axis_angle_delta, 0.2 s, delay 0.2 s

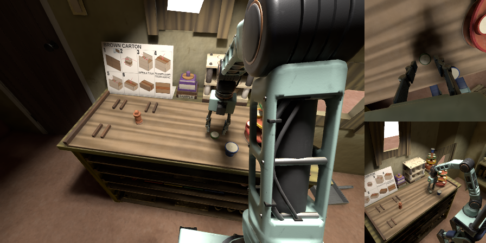R 496 60 80, 0 0 -100, -11 -99 0, 56. Base. Head 8 45. Camera 1 146 606, 70 10 -71, 14 -99 0

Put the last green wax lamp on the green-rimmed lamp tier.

position: 0.0 0.0 -2.3; rotation: 0.20 -0.97 -0.10 0.1
head: 0.1 0.1
